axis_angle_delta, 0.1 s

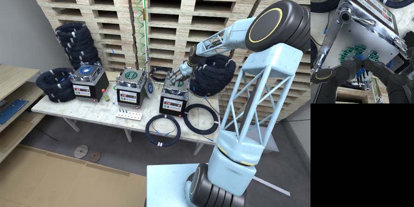R 810 -37 344, 23 19 -95, -25 96 13, 0, tips 0 -12 175, 30 95 176, 0 10 178, -30 95 176. Base. Head -2 50. Camera 18 200 989, 65 -2 -76, -4 -100 0

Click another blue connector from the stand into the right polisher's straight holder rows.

position: 0.0 -0.1 -0.7; rotation: 0.62 -0.45 0.64 2.3; thumb: 0.0 1.0 -0.5; index: 0.0 0.0 0.0; middle: 0.0 -1.7 -0.8; ring: 0.0 0.0 0.0
base: 0.0 0.0 0.0
